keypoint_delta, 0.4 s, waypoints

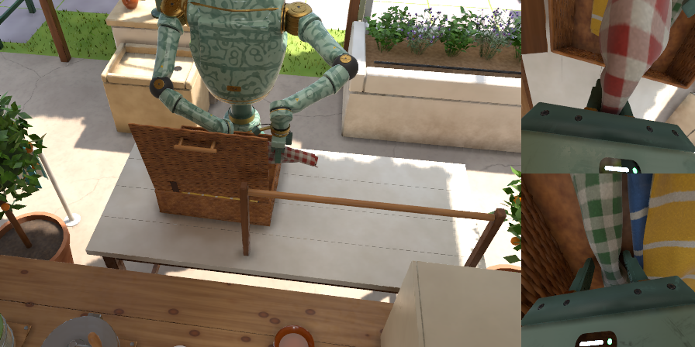R -147 1443 1410, 2 99 11, -15 11 -98, 52. L 61 1249 1246, -2 100 -5, 13 5 99, 19. Base. Camera 1474, 0 73 68, 100 0 0

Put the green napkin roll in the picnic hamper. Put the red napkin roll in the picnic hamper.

R471352493499507483500496482 L500500500497499481502500519 B500500500
